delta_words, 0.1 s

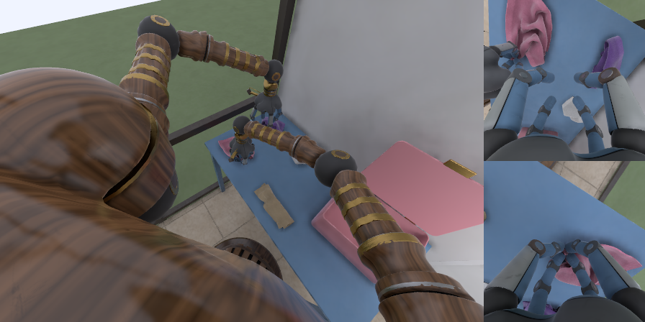R 0 844 534, 0 100 0, -28 0 96, 12, tips 0 -13 179, 13 3 178, 0 19 175, -13 2 177. L 126 685 675, 0 100 0, -20 0 98, 60, tips 0 39 179, 40 0 179, 0 -40 179, -40 0 179. Base. Head 35 58. Camera 1685, 0 85 53, 100 0 0

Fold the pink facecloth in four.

R right 15 up 5 near 8 tipaway 0 close 12t500507496i490497494m500497498r509498495 L right 0t500500500i500500500m500500501r500500500 B500500500 E499500
